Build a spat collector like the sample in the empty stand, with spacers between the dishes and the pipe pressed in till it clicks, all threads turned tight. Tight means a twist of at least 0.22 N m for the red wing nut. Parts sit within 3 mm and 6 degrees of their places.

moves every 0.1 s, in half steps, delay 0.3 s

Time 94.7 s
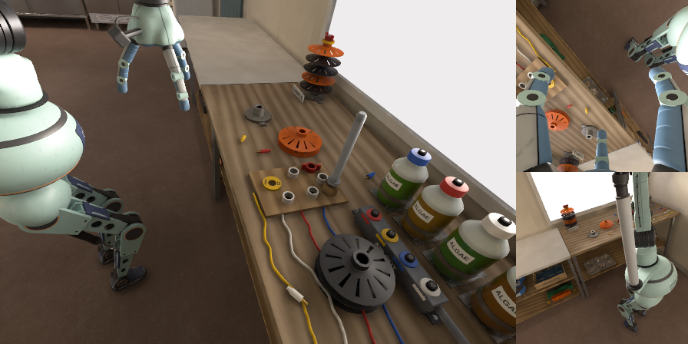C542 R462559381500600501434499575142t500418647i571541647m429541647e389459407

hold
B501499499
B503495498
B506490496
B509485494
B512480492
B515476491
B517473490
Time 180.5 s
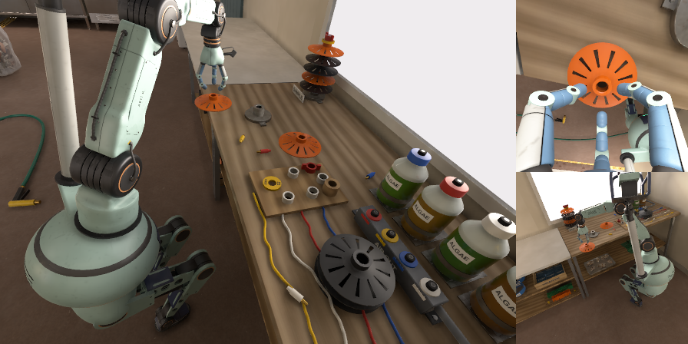C542 R470609500500600500502500400052t500466646i530517646m471517646e448535418

R492466506526494498500
R489454508538490497500t500505499i493496498m507496498
R480446510548488494500t500501500i498499500m502499500
R472448516554488492500t500506498i492496497m508496497
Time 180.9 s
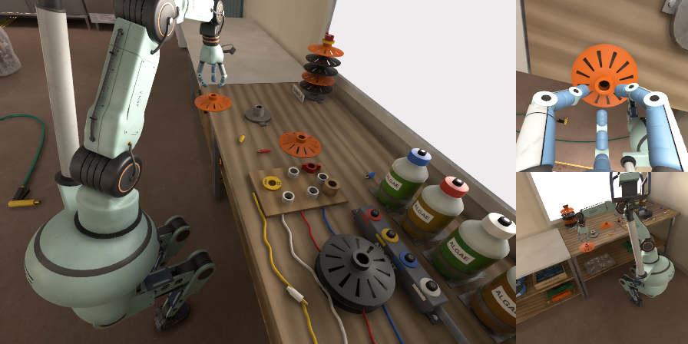C542 R469605502501599511505511401043t500470646i526515646m474515646e447531412

R464460519557486490500t500499501i503502501m497502501
R457480522557484490500t500498501
R445512523553484488500
R435540520546484488500
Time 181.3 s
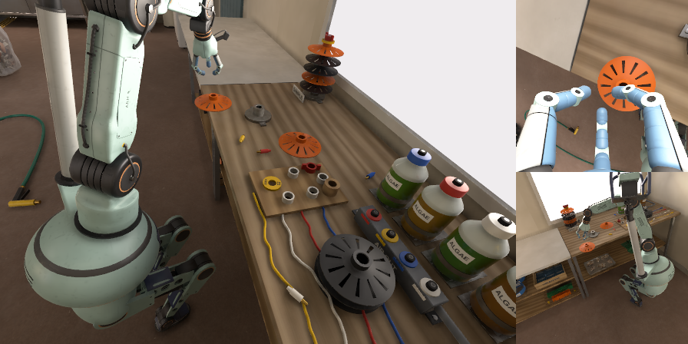C542 R464594506504587549516547413032t500474645i520512645m480512644e443523393

R424552509537484493500
R414554499528482494500
R412542495524482495500
R411530494522484496500
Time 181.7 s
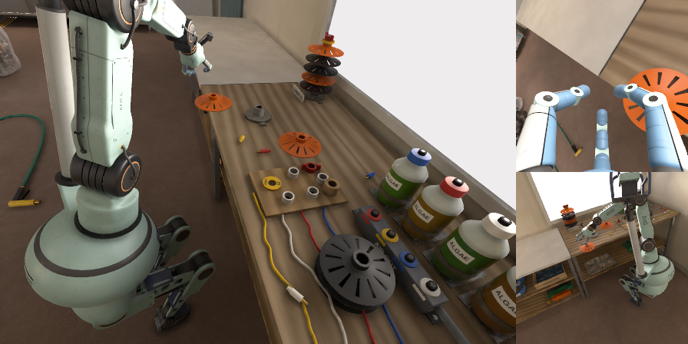C542 R450600511503565576530572437041t500471646i525514646m475514646e441522386

R412502503528486494500
R416470517537486493500
R427452529539494489500
R444448532537506485500
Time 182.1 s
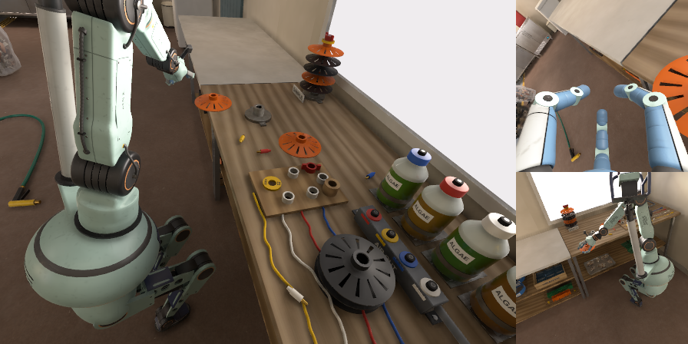C542 R431605511496550587540580456042t500471646i525514646m475514646e441522388

R471472521521520482500
R495506504505532476500
R513540483488538474500
R521564467474540472500
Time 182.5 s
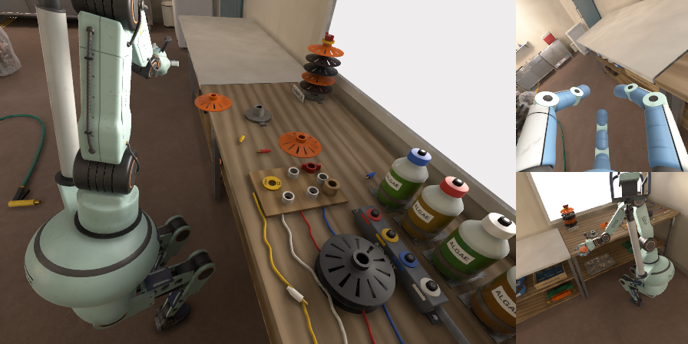C542 R420596517504528596549583473042t500471646i525514646m475514646e439523394

R526574454465540469500
R528574444462538469500
R536562448469538465500
R547546460482536459500
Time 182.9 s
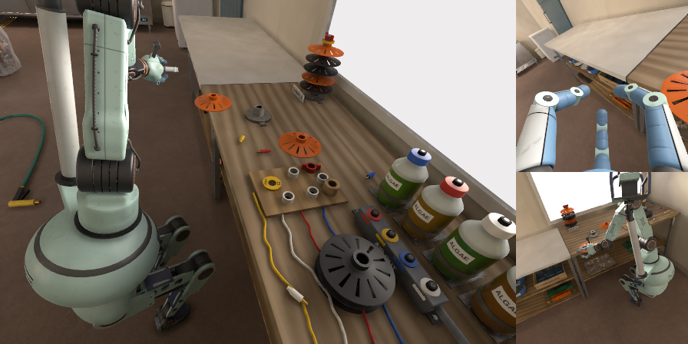C542 R425608510538538584554565447042t500471646i525515646m475514646e434525403

R549538466497536455500
R546536468508538454500
R537540465521536455500
R527542463532530459500
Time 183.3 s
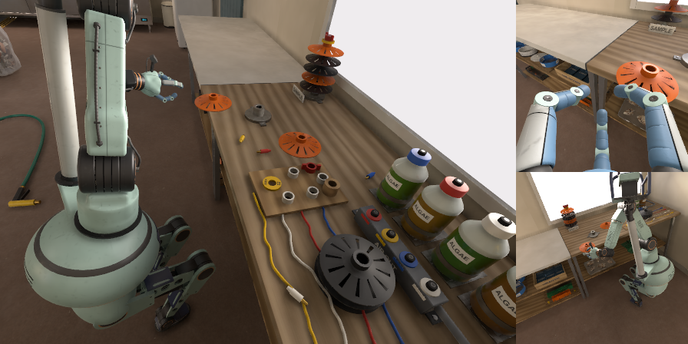C542 R435619499569533564551540424042t500471646i525515646m475514646e426531417

R517542463538520464500
R512536466539512471500
R509526476531506482500
R505518484520502490500
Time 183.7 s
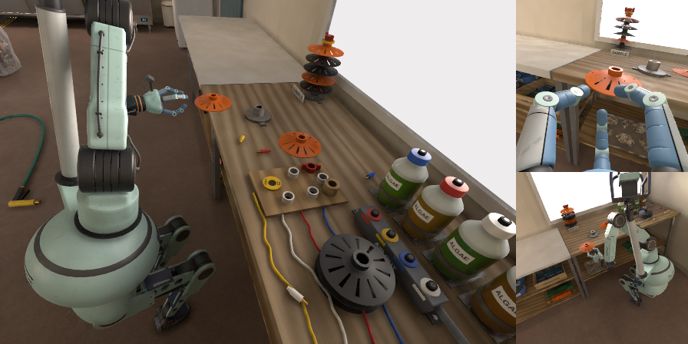C542 R442626490587497549546541421042t500471646i525515646m475514646e414549439

R501510492509500496500
R500504497503500498500
hold
hold
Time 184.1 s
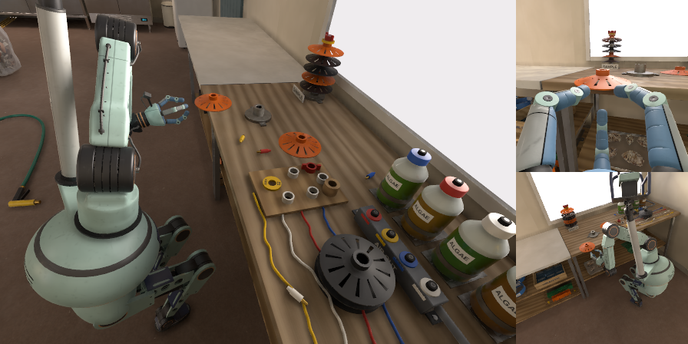C542 R443630486587481545548549427042t500471646i525515646m475514646e412559447

R512498506t500502500i499499500m501499500
R524496512i498499500m502499500
R531496515t500506498i492495497m508496497
R531494515t500501500i498499500m502499500
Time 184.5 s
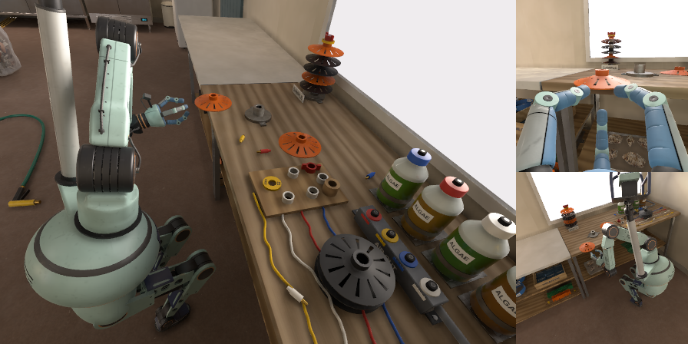C542 R444630487587480545549549427041t500471646i525514646m475514646e412559448

R531494515t500506499i493496498m507496498
R531494515t500500501i500500501m499500501
R529494516t500505499i493496498m506496498
R524494512t500498501i503502502m497502502
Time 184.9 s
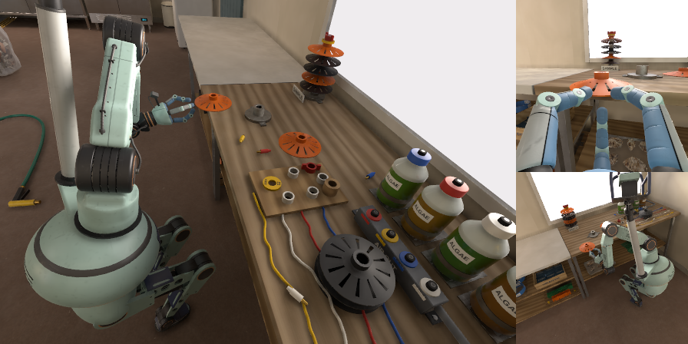C542 R451628490587480545549549427031t500475646i520512645m480512645e418558448

R513496508m497502502
hold
hold
hold
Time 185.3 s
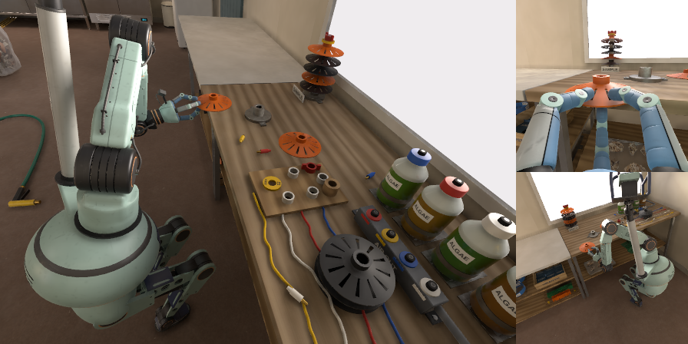C542 R456627492587481545549549427030t500476646i519511646m480512646e422558447

Rt500505500i495497500m504497500
R503500500
R503500500501500502500t500505500m505497500
Rt500505500i495497500m505497500
Rt500505500i495497500m505497500
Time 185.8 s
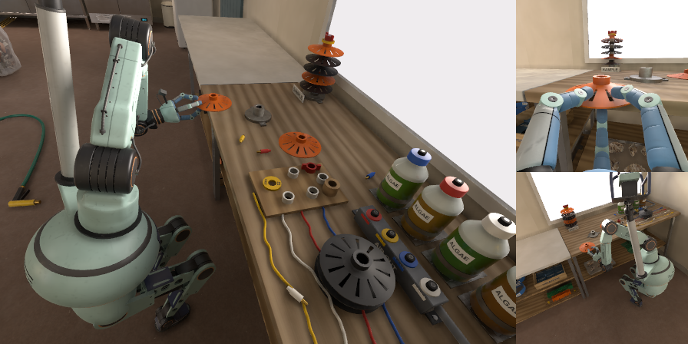C542 R456627493587481545549549427026t500479646i518511647m481511647e422558447

Rt500505500i495497500m505497500
Rt500505500i495497499m505497499
Rt500505500m505498499
Rt500502499i496498498m504498498
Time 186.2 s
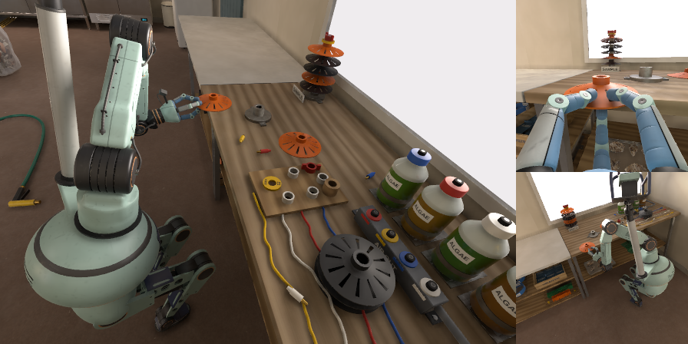C542 R456627493587481545548549428014t500485646i513507647m486507647e422557447

Rt500509495i487493493m513493493
Rt500515491i480488486m520488486
Ri482490488m519489487
Ri484493490m519489487
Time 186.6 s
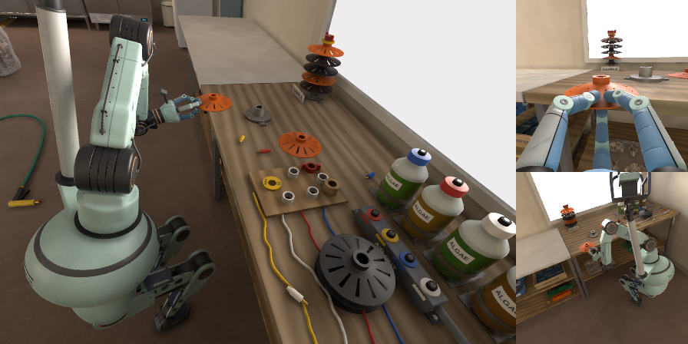C542 R456627493587481545548549428004t500490645i508504645m491505646e422557447

Ri484494490
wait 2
R500498500
R500494500
R500486500
R500482500i484495490m518488486
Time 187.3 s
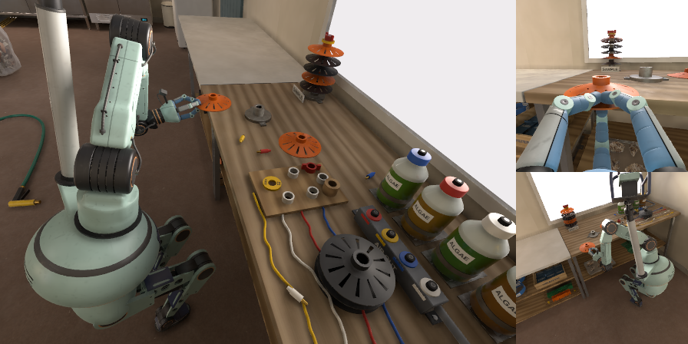C542 R456627493587481545548549428000t500491644i506502644m492504645e422557447

R500480500
R500478500
R500478500
R500482500i483496491m518487487
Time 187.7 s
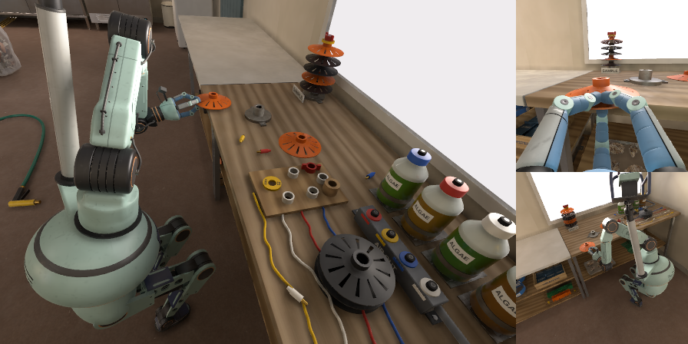C542 R456624493587481545548549428000t500492644i506502644m492504645e423554445

R500490500
hold
hold
hold
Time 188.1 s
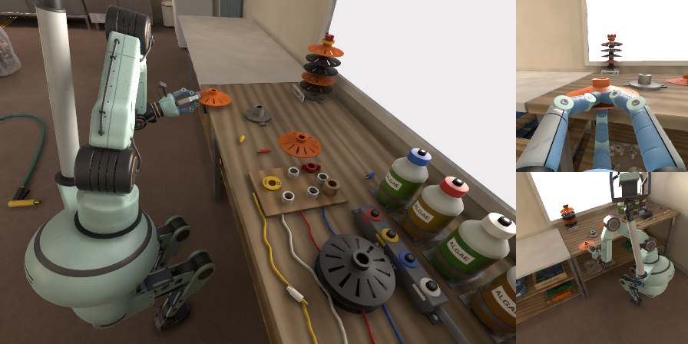C542 R456620493587481545548549428000t500492644i506502644m492504645e423551442

R498492501i483497490m518487486
R498484501
R500480500
R500480500
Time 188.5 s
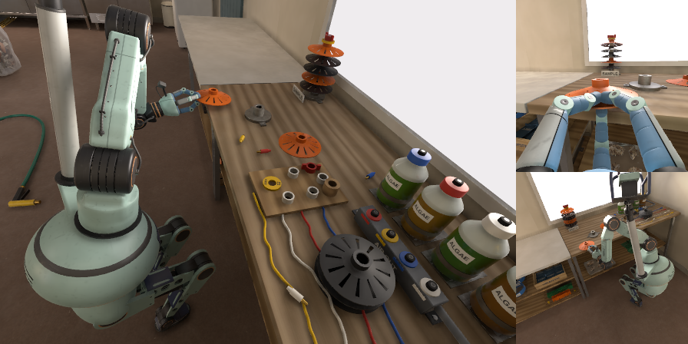C542 R456619493587481545548549428000t500492644i506502645m492504645e423551442

R500482500
R500488500
R500494500499502498500
Rt499511494i483498490
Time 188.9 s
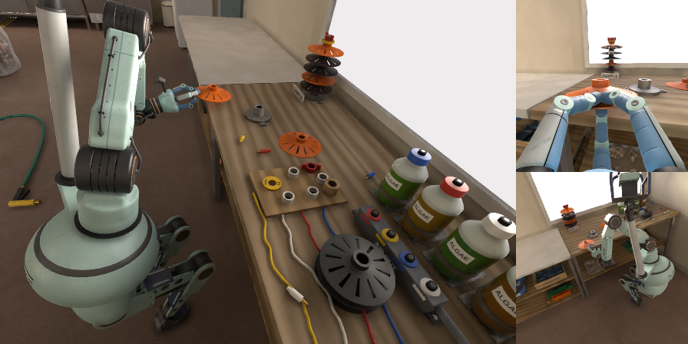C542 R456615493587481545548549428000t500492644i506502644m492504645e424548439

R500500500500500500500
Rt499511494m519486485
hold
B499502499
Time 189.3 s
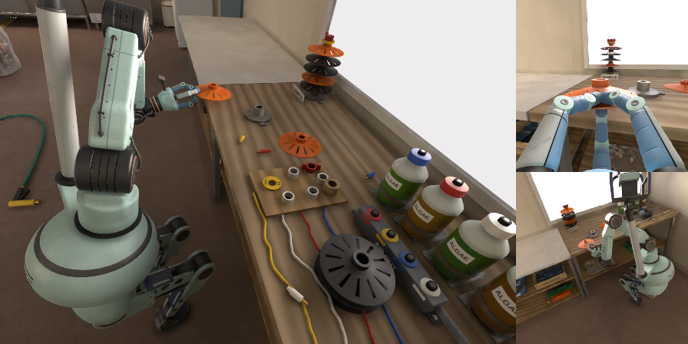C542 R456614493587481545548549427000t500491644i506502644m492504645e424547439

B496506496
B493510493
B490514491
B487517488
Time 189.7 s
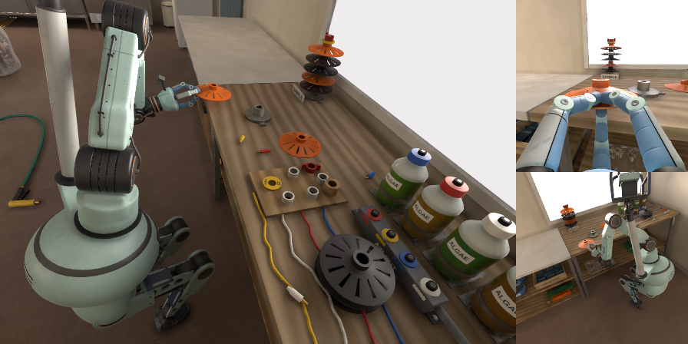C542 R456614493588481544548549427000t500491645i506502644m492504645e423547439

Rt499511494i483499491m520486484 B485520486
B483524484
B480528481
B478530479
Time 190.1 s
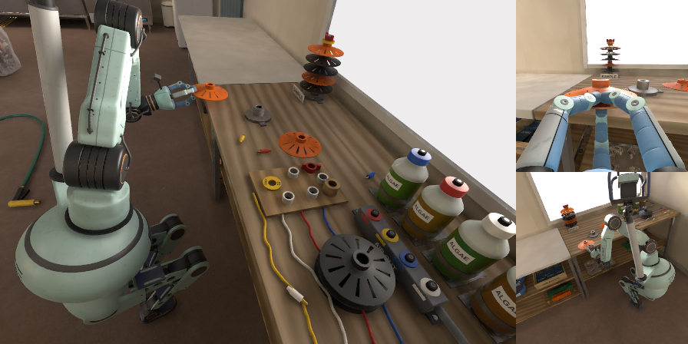C542 R451614494589481541545549425000t500491645i506502644m492504645e417547441

R500500500 B477532478
B476534477
B475536476
Rt499511494i484500491m521485483 B474537474
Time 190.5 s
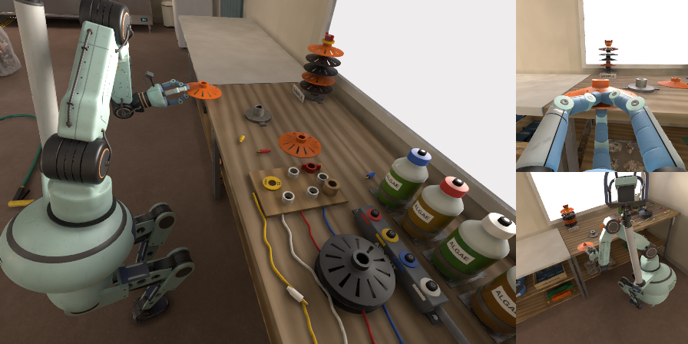C542 R443614497591481536540549423000t500491645i506502644m492504645e406547446

B473538474
B473538474
B473539474
B473538474
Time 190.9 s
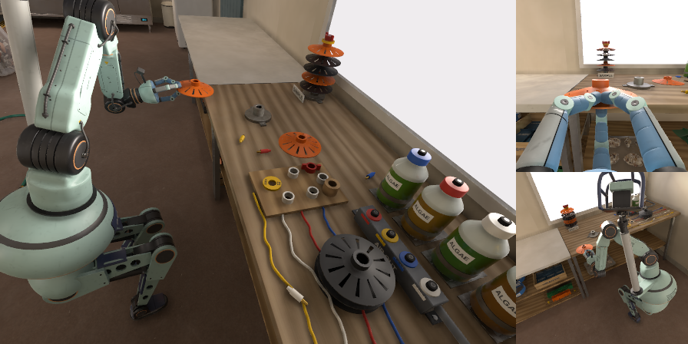C542 R433614501594481528534549420000t500491645i506502644m492504645e392547453

B474537475
B475536476
Rt499510494m521484482 B476534477
Rt499510494 B477531478
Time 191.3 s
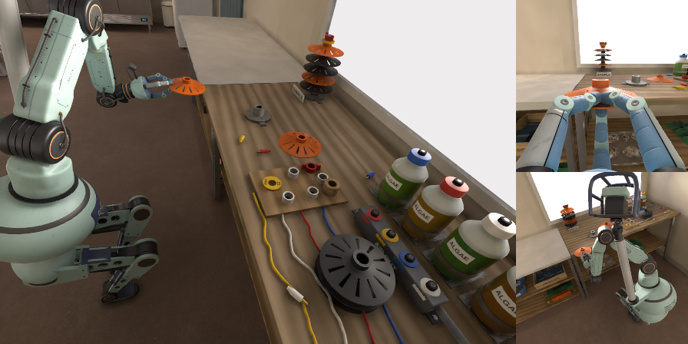C542 R424614506596481521528549417000t500491645i506502644m492504645e379547462

Rt499510494i484501492 B479529480
Rt500512493i484492488m519491488 B481526482
B484523484
B486520486
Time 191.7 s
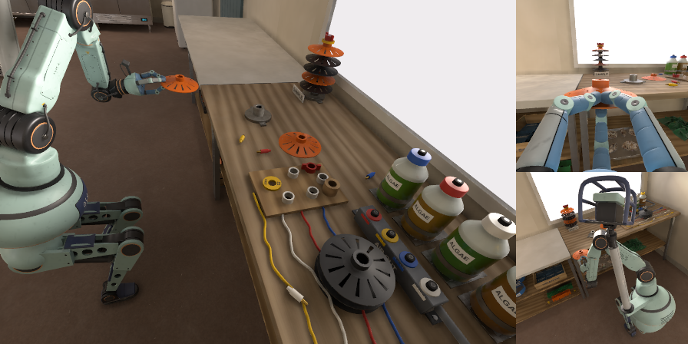C542 R416614511597481514522549416000t500491645i506502644m492503645e368547470

B488517488
B490513491
Rm518489487 B493509494
B496505497
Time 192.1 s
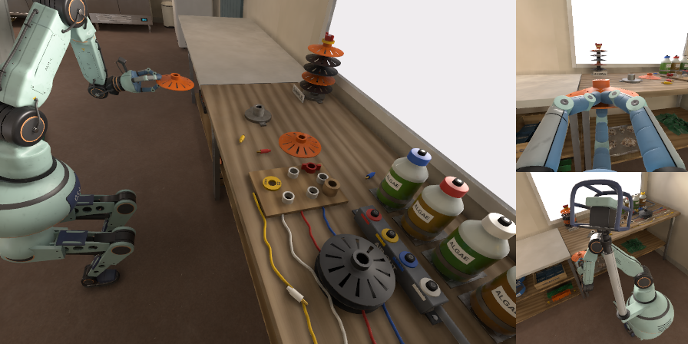C542 R411614514598481510518549415000t500491645i506501644m492504645e362547475

hold
Ri483494489
hold
hold
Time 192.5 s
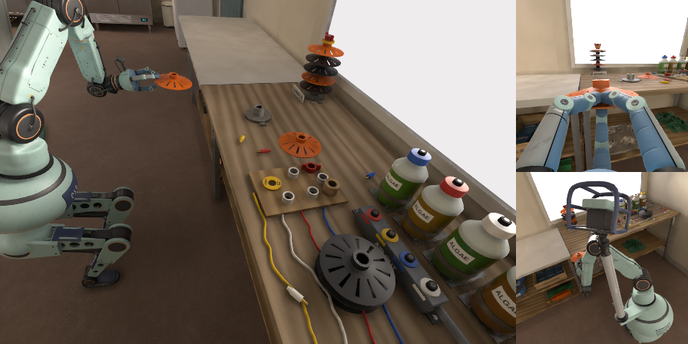C542 R410614515598481509517549414000t500491645i506501644m492504645e360547477

R500510500500500503500
R500522497499500506500
R502540496499502508500
R504558492500502513500
